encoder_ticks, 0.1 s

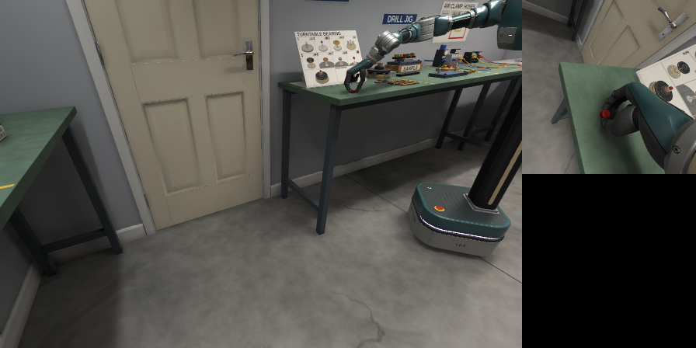R joints 78 -4 -92 56 46 -67 69, 673 155 865, 0 -1 -100, 100 0 0, 12, tips 15 33 124, 24 62 125, 6 60 125, -10 40 62, -21 39 56. Torso joints 674. Base. Camera 701 1440 1100, 29 -82 -50, -95 -32 -2
2940,2007,1005,2683,2574,1288,2836,12,15,33,124,24,62,125,6,60,125,-10,40,62,-21,39,56,674,0,0,2048

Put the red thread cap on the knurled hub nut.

2940,2007,1005,2683,2573,1288,2836,0,16,43,121,23,57,124,6,56,123,-10,40,59,-21,39,54,674,0,0,2048
